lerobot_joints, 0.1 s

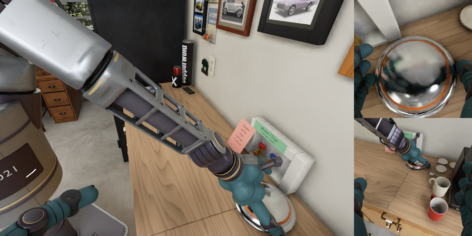R joints 24 36 8 117 78 46 -66, 703 -58 309, 40 84 -36, 91 -41 3, 202, tips 0 -119 232, 37 116 235, 0 116 235, -37 116 235. L joints -26 83 -58 85 139 6 -3, 938 362 38, 57 38 -73, 46 -88 -10, 192, tips 0 113 233, 37 -97 236, 0 -107 234, -37 -104 234. Torso joints 263. Camera 831 -95 602, -39 73 -56, 88 47 1
{"right_j1.pos": 23.8, "right_j2.pos": 35.7, "right_j3.pos": 7.9, "right_j4.pos": 117.1, "right_j5.pos": 77.6, "right_j6.pos": 45.9, "right_j7.pos": -66.5, "right_grip.pos": 100, "right_thumb_x.pos": 0.0, "right_thumb_y.pos": -119.0, "right_thumb_z.pos": 232.1, "right_index_x.pos": 36.8, "right_index_y.pos": 116.3, "right_index_z.pos": 234.7, "right_middle_x.pos": 0.0, "right_middle_y.pos": 116.3, "right_middle_z.pos": 234.7, "right_ring_x.pos": -36.8, "right_ring_y.pos": 116.3, "right_ring_z.pos": 234.7, "left_j1.pos": -26.4, "left_j2.pos": 82.8, "left_j3.pos": -58.0, "left_j4.pos": 85.1, "left_j5.pos": 139.3, "left_j6.pos": 6.3, "left_j7.pos": -2.8, "left_grip.pos": 95, "left_thumb_x.pos": 0.0, "left_thumb_y.pos": 112.8, "left_thumb_z.pos": 232.8, "left_index_x.pos": 36.8, "left_index_y.pos": -96.5, "left_index_z.pos": 236.2, "left_middle_x.pos": 0.0, "left_middle_y.pos": -107.5, "left_middle_z.pos": 233.6, "left_ring_x.pos": -36.8, "left_ring_y.pos": -104.0, "left_ring_z.pos": 234.4, "t1.pos": 263.0}

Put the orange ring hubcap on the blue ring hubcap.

{"right_j1.pos": 23.7, "right_j2.pos": 35.7, "right_j3.pos": 7.9, "right_j4.pos": 117.1, "right_j5.pos": 77.6, "right_j6.pos": 45.9, "right_j7.pos": -66.5, "right_grip.pos": 100, "right_thumb_x.pos": 0.0, "right_thumb_y.pos": -119.0, "right_thumb_z.pos": 232.1, "right_index_x.pos": 36.8, "right_index_y.pos": 116.3, "right_index_z.pos": 234.7, "right_middle_x.pos": 0.0, "right_middle_y.pos": 116.3, "right_middle_z.pos": 234.7, "right_ring_x.pos": -36.8, "right_ring_y.pos": 116.3, "right_ring_z.pos": 234.7, "left_j1.pos": -26.5, "left_j2.pos": 82.8, "left_j3.pos": -58.2, "left_j4.pos": 85.2, "left_j5.pos": 139.3, "left_j6.pos": 6.3, "left_j7.pos": -2.8, "left_grip.pos": 87, "left_thumb_x.pos": 0.0, "left_thumb_y.pos": 87.3, "left_thumb_z.pos": 239.0, "left_index_x.pos": 36.9, "left_index_y.pos": -88.7, "left_index_z.pos": 238.0, "left_middle_x.pos": 0.0, "left_middle_y.pos": -85.5, "left_middle_z.pos": 237.6, "left_ring_x.pos": -36.9, "left_ring_y.pos": -89.0, "left_ring_z.pos": 237.4, "t1.pos": 262.9}
